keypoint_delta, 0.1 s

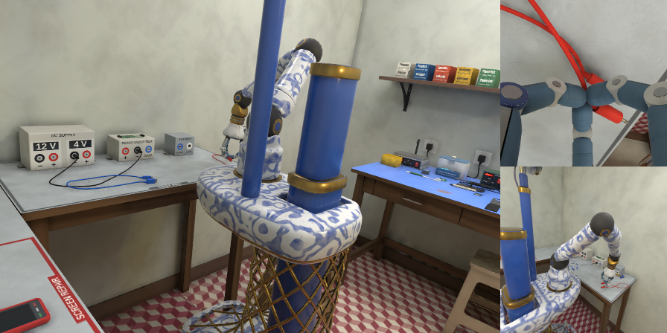R -50 371 1412, -13 99 -5, 47 2 -88, 2, tips 0 -6 134, 8 6 134, -9 4 133. Base. Camera 417, 3 27 96, 99 -12 0

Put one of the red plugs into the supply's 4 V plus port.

R473497484505501498497500505t500505497i495496496m506498497
